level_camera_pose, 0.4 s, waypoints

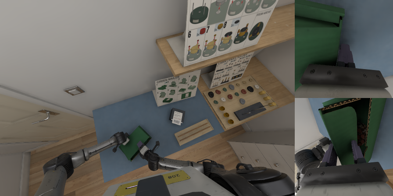R -48 845 -66, -51 71 49, 51 71 -49, 40. L -192 930 -17, 1 100 0, -72 1 70, 0. Base. Head -12 69. Camera 974, 0 93 36, 100 0 0
R488711234449571549551571451040 L452732246501600500428501570000 B500500500 E500500

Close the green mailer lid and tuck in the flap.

R489716233449571549551570451040 L452735246500600500428500570000
